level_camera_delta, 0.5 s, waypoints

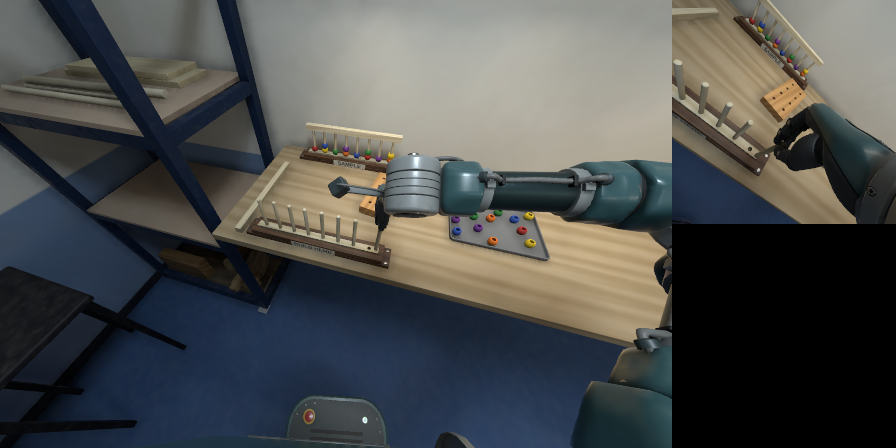R 105 389 336, 2 100 1, 16 -1 99, 1, tips 15 39 124, 24 55 126, 6 55 126, -10 41 59, -22 40 54. Base. Camera 1419, 0 76 65, 100 0 0

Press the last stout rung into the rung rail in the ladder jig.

R483508513500500500499t500506498i499496499m500497499r500500500l500500500 B500500500
